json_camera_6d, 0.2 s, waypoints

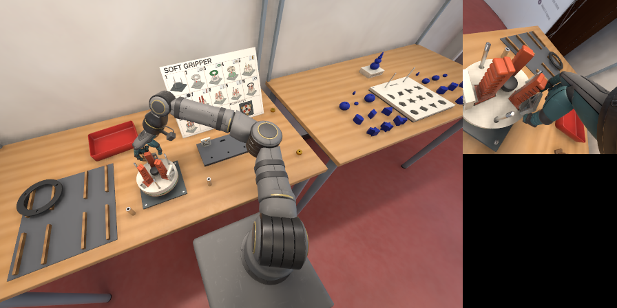R -291 6 689, 2 60 80, -93 31 -21, 36, tips 12 6 104, 12 72 105, 5 36 61. Base. Camera 662, 0 -59 -80
{"arm": {"position": [-0.291, 0.006, 0.689], "rotation": [0.379, 0.737, -0.560, -0.925, 0.312, -0.215], "gripper": 0.036, "thumb": [0.012, 0.006, 0.104], "index": [0.012, 0.072, 0.105], "middle": [0.005, 0.036, 0.061]}, "base": [0.000, 0.000, 0.000]}

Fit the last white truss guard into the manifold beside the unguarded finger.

{"arm": {"position": [-0.291, -0.006, 0.673], "rotation": [0.378, 0.737, -0.560, -0.925, 0.312, -0.215], "gripper": 0.036, "thumb": [0.013, 0.006, 0.104], "index": [0.012, 0.073, 0.105], "middle": [0.005, 0.037, 0.062]}, "base": [0.000, 0.001, 0.000]}
